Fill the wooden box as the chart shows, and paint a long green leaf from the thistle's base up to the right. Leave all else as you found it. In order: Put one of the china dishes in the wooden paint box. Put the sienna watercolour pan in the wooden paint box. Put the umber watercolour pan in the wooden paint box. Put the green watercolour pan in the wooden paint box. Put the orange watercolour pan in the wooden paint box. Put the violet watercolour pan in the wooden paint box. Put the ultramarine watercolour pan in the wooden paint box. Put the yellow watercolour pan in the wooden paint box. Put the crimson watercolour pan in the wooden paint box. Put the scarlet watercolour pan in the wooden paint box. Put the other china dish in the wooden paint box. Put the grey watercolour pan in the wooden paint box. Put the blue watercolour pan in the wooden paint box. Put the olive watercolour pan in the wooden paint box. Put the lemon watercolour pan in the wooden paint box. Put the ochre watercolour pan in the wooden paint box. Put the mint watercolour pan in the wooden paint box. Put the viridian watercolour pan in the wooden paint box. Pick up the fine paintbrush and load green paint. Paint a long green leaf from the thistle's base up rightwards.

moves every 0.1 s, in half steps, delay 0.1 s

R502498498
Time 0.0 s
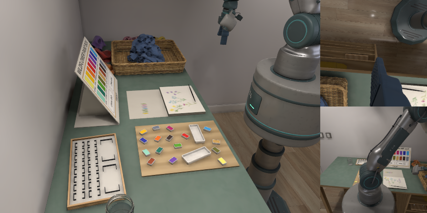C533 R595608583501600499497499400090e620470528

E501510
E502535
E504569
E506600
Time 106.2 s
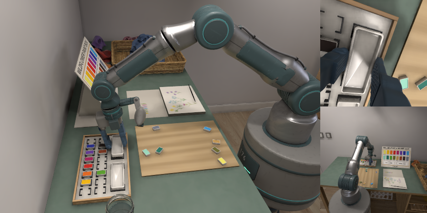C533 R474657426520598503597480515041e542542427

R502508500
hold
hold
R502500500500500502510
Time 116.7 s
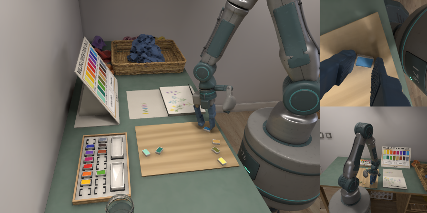C533 R563656457522597488585475454030e584506450

R503498498500500500504
hold
hold
R504506495
R506514491500502500500
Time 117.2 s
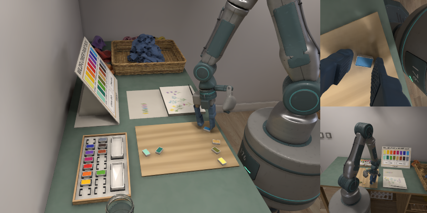C533 R564656457522597488585475454034e584506450

R507518492
R505516496
R503510498
hold
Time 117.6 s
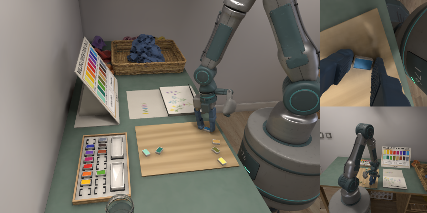C533 R564660456522597488585475454034e581508451

hold
R502500499500500500491
hold
R503500498
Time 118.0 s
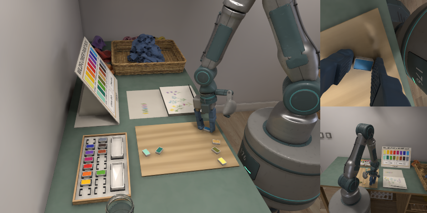C533 R564660456522597488585475453033e581508451

hold
R503492498
R502480499
R492466496500506500500
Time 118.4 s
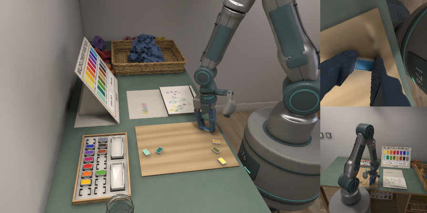C533 R564660455522597488585475453028e581508450

R474456492500516500500
R443462486500534500500
R407482479498552501500
R383496475499566501500
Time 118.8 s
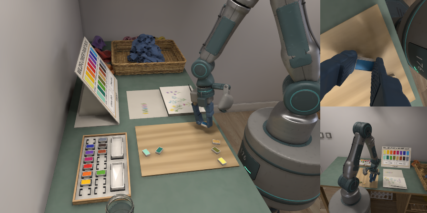C533 R558652454520597486578475442028e585505448

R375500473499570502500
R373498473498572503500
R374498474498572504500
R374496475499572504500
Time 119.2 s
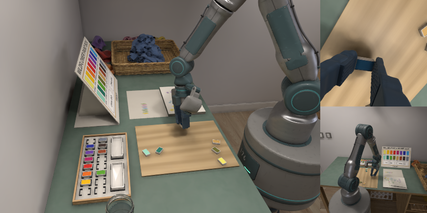C533 R532652449512597478540475412028e575511447

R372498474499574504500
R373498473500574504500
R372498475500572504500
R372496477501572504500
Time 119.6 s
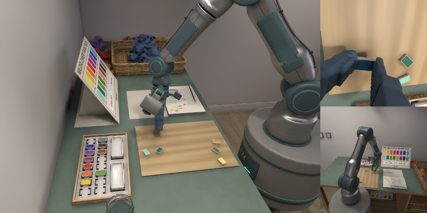C533 R504652444499597476489476404028e566517445

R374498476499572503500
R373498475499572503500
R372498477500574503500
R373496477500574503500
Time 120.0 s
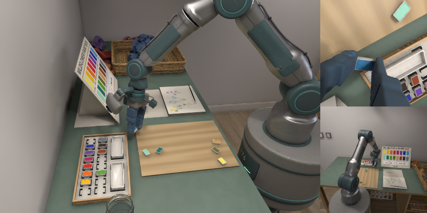C533 R476653439487597481441477422028e556526441

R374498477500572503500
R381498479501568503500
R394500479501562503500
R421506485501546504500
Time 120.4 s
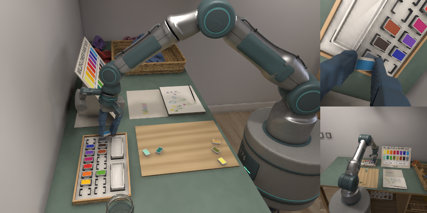C533 R450653434480598490410478463028e544539436

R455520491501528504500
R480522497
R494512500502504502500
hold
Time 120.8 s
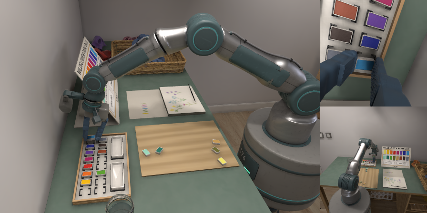C533 R438656432478597496404477485028e538550433

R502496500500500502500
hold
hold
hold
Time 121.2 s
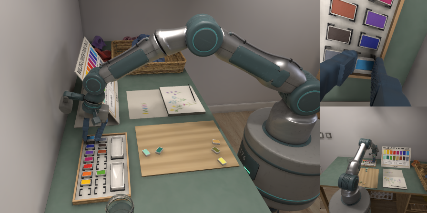C533 R437657433477597497404477485028e538550433

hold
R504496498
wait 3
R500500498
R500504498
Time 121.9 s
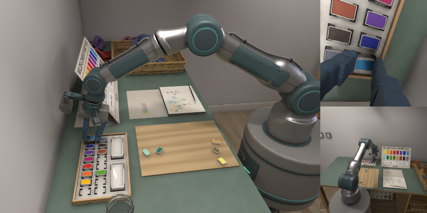C533 R437657432477597497404477485028e538550433

R500506498
R502502498
R502500498
hold
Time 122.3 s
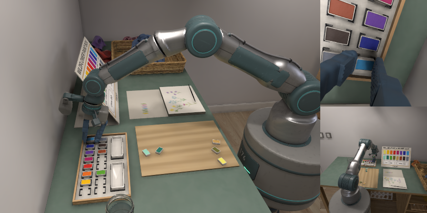C533 R437658432477597497404477485028e537551433

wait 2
R504496500500502500503
hold
R502490500500500500500
R502478498
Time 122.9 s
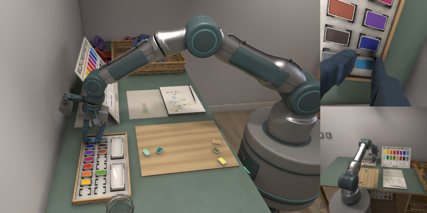C533 R437658432477597497404477486031e537551433

R516464502
R544454506
R576458512500496500500
R604470514500486500500
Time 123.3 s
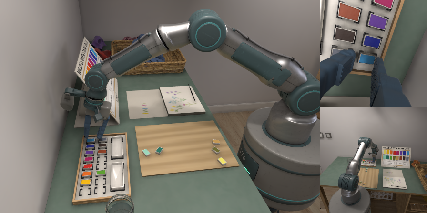C533 R441652433477597497404477486031e541544433

R620484514500468500500
R628490510500448500500
R630492507502432498500
R630494505502424498500
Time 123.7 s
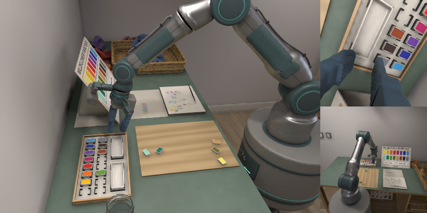C533 R465648435477597491410475465031e555526436

R631496504501422498500
R632496504499422497500
R632494504500422497500
R632494505500422497500
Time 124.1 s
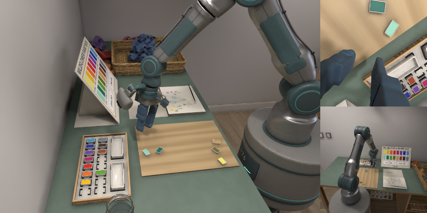C533 R493647437485597481443476422031e568515440

R632496507500422497500
R634496508501422497500
R634494506501422496500
R632494507499422496500
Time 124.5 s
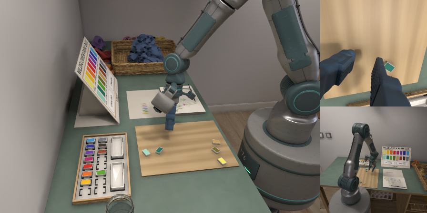C533 R521646438497597476495476403031e580507441

R625496507500426496500
R612496507500434498500
R587496505500446498500
R560496504501462496500
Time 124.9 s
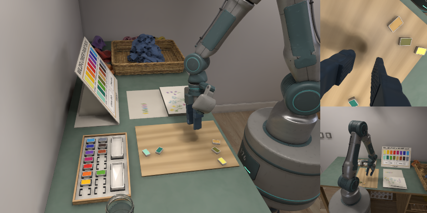C533 R547645439510597478545475414031e590502441

R534498502502480496500
R515498501501492498500
hold
hold
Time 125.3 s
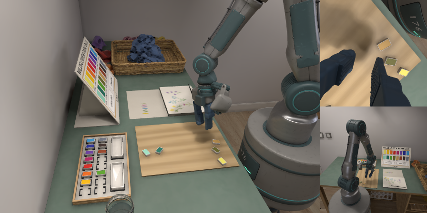C533 R556645440515597480559475423031e594501440

hold
hold
B500501500
B497509500
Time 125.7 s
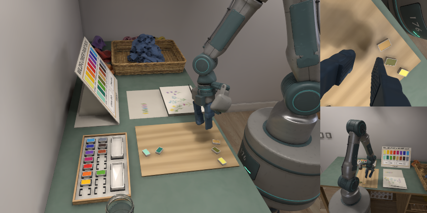C533 R556645440515597480559475423031e594501440

B492523500
B487536501
B485542501
B486538500
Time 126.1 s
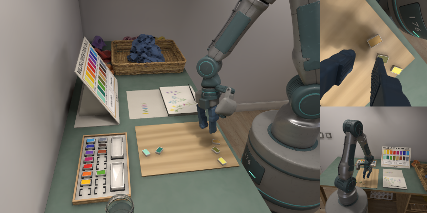C533 R560645432515597480559475424031e599501432

B491526500
hold
hold
hold
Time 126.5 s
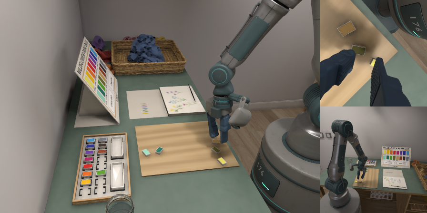C533 R566645421515597481560476423031e604501422

hold
hold
hold
hold
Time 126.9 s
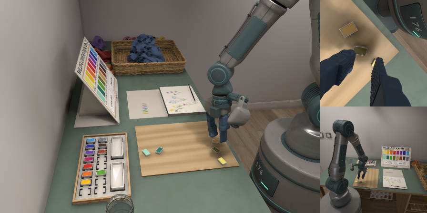C533 R566645422515597480560475424031e604501422

R501514503500500500503
R501532505
R500538504
R502532501
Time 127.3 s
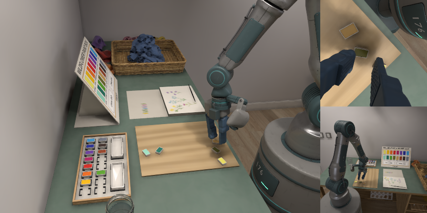C533 R566648422515597480560475424031e600502423

R503518499
hold
hold
hold
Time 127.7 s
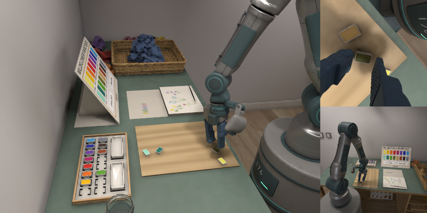C533 R566653422515597480559475424034e596505424

hold
hold
R503514495
R504528493500502500500
R503528495
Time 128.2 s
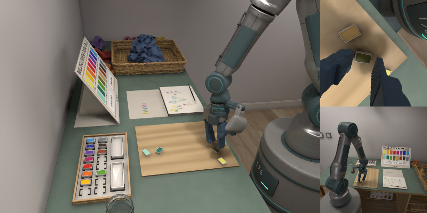C533 R566654422515597480560475424034e594505425

R504520497
R503514499
R503512499
hold
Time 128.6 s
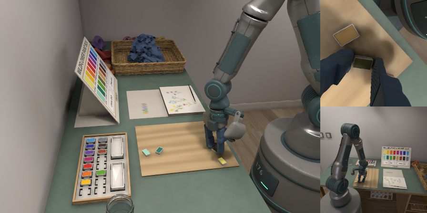C533 R566660422515597480559475423034e589508426

hold
R503500499500500500492
hold
hold
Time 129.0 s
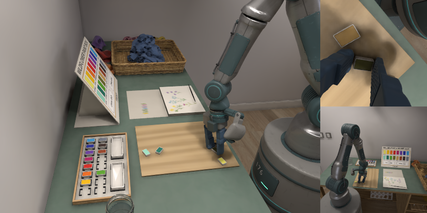C533 R566660422515597481559475423033e589508426

R502500497
R502498497
R503486499500500500497
R501472498500498500497
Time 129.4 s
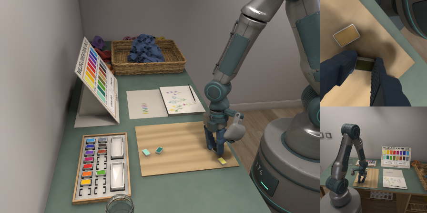C533 R566660421515597480559475423028e588508426

R487456495500496500497
R466450490500490500500
R430464485500480500500
R400486479500470500500
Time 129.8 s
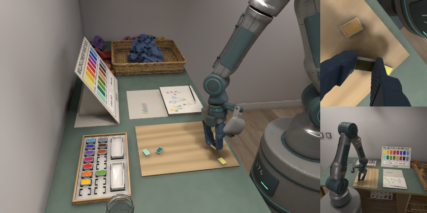C533 R562652421516597481562475425028e594505423

R386500476500466500500
R385500475499466502500
R388498476499466502500
R388498476500466503500
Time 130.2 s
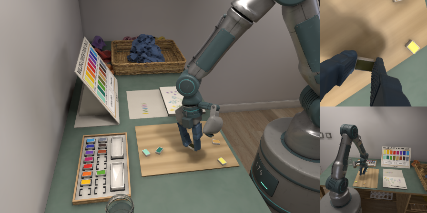C533 R539651416520597485577475442028e582512419

R385498476500466503500
R385498475500466503500
R385498476501466502500
R387498478501466502500
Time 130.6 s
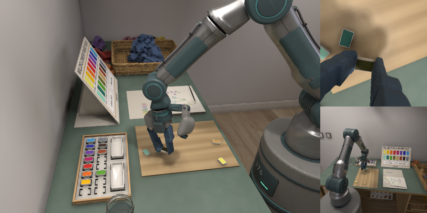C533 R514651412523597491590475464028e568522415

R386500477499466503500
R386500476500466504500
R386498476499466504500
R388498479501466504500
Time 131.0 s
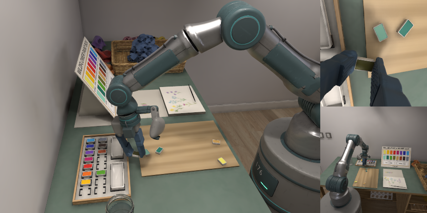C533 R489651407524597497596475488028e555539411

R400500481500470502500
R413502482500474502500
R437510487500480504500
R466524493500488504500
